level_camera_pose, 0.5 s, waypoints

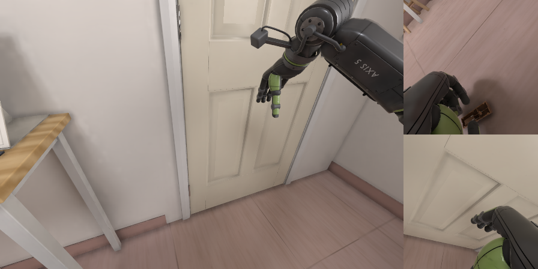R 194 166 442, 0 100 0, -2 0 100, 96, tips 15 -12 123, 21 106 124, 4 106 125, -13 107 122, -28 104 102. L -459 990 17, -3 100 0, 100 3 -1, 15, tips 17 -26 106, 17 -68 107, 6 -44 73, -10 -40 65, -21 -39 59. Base. Camera 1004, 0 52 86, 100 0 0
R548541361500600500498500600096t500500500i500500500m500500500r500500500l500500500 L385748254497600500600503499015t500500500i500500500m500500500r500500500l500500500 B500500500

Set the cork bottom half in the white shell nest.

L385751254497600500600503499014t501499500m500500501r500500501
